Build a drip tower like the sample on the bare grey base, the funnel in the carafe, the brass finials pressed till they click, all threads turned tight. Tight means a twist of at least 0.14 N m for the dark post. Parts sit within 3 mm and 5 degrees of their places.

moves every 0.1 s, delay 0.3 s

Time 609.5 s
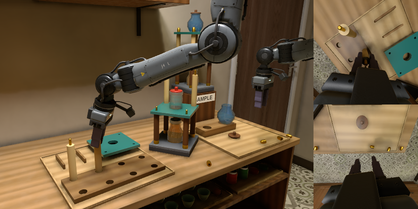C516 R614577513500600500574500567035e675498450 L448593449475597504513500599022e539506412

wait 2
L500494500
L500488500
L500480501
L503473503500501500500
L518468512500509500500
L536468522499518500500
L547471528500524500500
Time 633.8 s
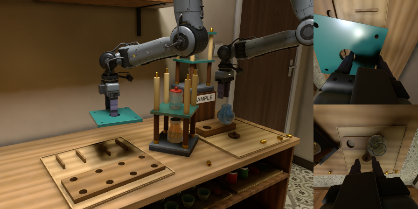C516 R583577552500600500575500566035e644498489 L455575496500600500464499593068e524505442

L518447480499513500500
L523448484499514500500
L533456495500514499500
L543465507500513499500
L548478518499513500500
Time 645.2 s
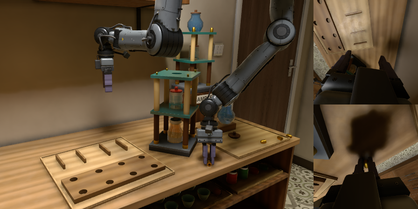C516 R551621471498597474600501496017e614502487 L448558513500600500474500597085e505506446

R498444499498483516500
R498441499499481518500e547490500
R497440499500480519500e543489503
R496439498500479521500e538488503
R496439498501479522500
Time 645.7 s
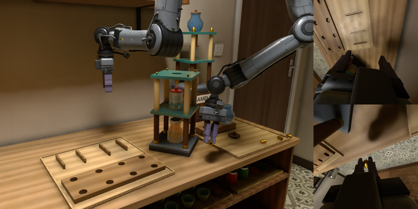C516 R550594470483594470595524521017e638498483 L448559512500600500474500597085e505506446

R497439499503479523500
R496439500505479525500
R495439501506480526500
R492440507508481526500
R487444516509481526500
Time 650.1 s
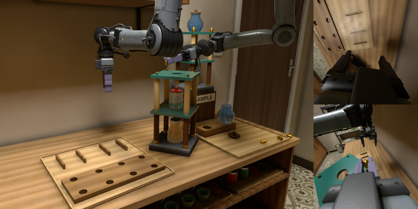C516 R511531534412526459458501591017e641500537 L448559512500600500474500597085e505506446

R499505499
R500506500
R500506500
R500504500
R500503500
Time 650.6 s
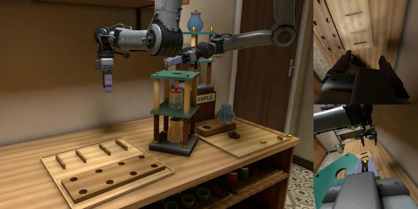C516 R510534534412525459458500591017e640500537 L448559512500600500474500597085e505506446

hold
hold
R501499500
R501495500
R500491500
R500490500
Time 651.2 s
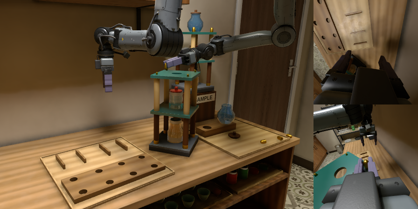C516 R510534534412525459458500591017e640500537 L448559512500600500474500597085e505506446

R500494500
hold
hold
R500502501
R501504501
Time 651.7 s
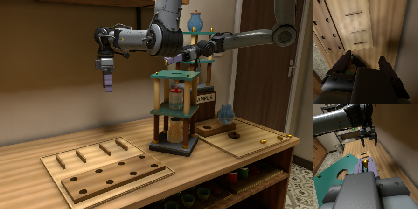C516 R510531534412525459458500591017e641500537 L448559512500600500474500597085e505506446

R501505501
R501505500
R500506500
R500507500
R500504500
R500502500
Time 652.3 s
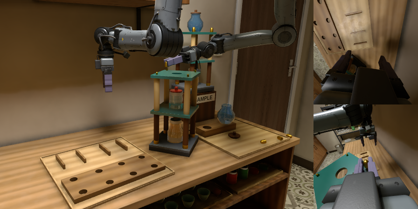C516 R511533534412525459458500591017e640500537 L448559512500600500474500597085e505506446

hold
hold
hold
R500504500
R500507500
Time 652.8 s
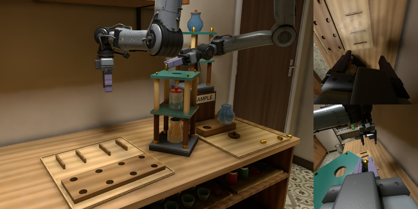C516 R511535534412525459458500591017e640500537 L448559512500600500474500597085e505506446

hold
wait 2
R500500500
R500499500500499500510
hold
R499500500500500500500
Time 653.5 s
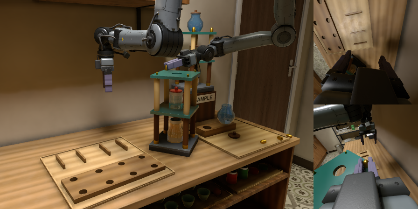C516 R511536534412525459458500591017e640500537 L448559512500600500474500597085e505506446

R500500500
hold
hold
R500499500
R500493499
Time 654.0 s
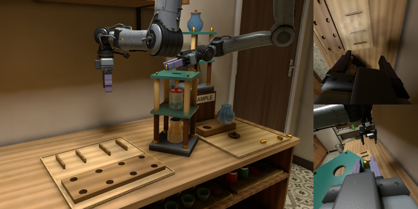C516 R511536534412525459457500590027e640500537 L448559512500600500474500597085e505506446

R499486499
R497485499
R495487498
R496492499
hold
R500500500
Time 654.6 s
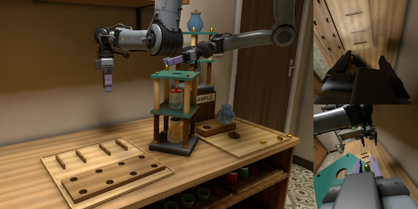C516 R510531534412525459457500590027e640500537 L448559512500600500474500597085e505506446

R500500500500500500473
hold
hold
hold
hold
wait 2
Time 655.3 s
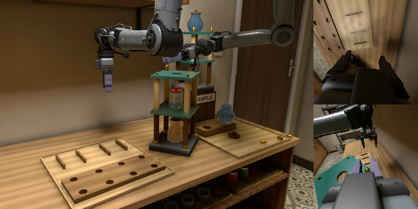C516 R509529533412525459457500590026e640500538 L448559512500600500474500597085e505506446

hold
hold
R500503500
R500506499
R501506499
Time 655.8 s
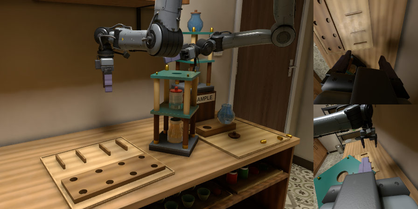C516 R509529533412525459457500590000e640500538 L448559512500600500474500597085e505506446

R501504499500500499500
R501503500
hold
hold
R502506499501500499500
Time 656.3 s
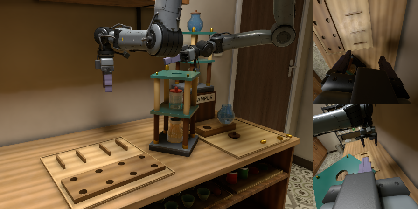C516 R509531533412525459457500590000e639500537 L448559513500600500474500597085e505506446

R503508499501500498500
R505512499501500496500
R506515498
R506515498501500496500
R505513498
R502508499500500497500
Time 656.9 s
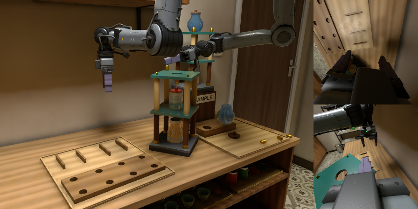C516 R510532533412525459457499590000e640500537 L448558513500600500474500597085e505506446

R500503499499500499500
R500502500
hold
hold
hold
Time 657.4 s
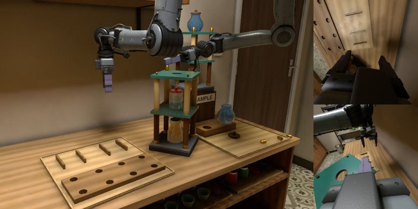C516 R509532533412525459457500590000e640500537 L448559512500600500474500597085e505506446

R501496500
R501488500
R500478500
R500473500
R500477500
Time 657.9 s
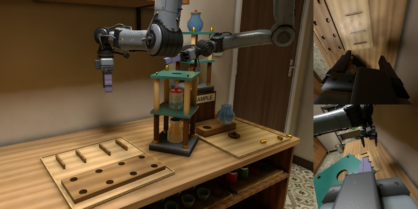C516 R510529533413526459457500590000e640500538 L448559512500600500474500597085e505506446

R500483500e500500499
R500491500
hold
hold
B499500500
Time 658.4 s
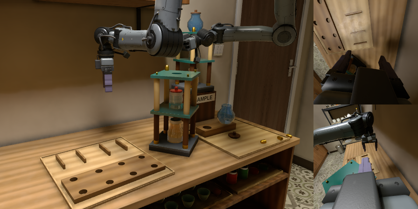C516 R510519533413526459457500590000e641499538 L448558512500600500474500597085e505506446

B493502500
B483507500
B472512500
B462516499
B453519499
B447522500
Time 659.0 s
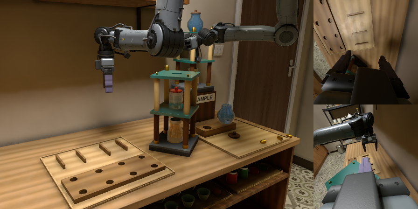C516 R511518526413526459457500590000e642499531 L449558505500600500474500597085e506506439

B444524500
B443524499
B444523499
B448521499
B455519500
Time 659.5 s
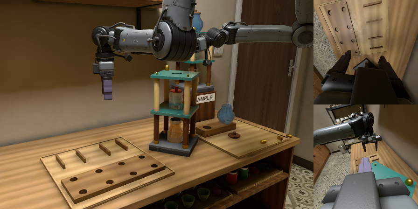C516 R516519495413526459458500591000e647499500 L454559474500600499474500597085e511506408

B463515500
B473511500
B484507500
hold
hold
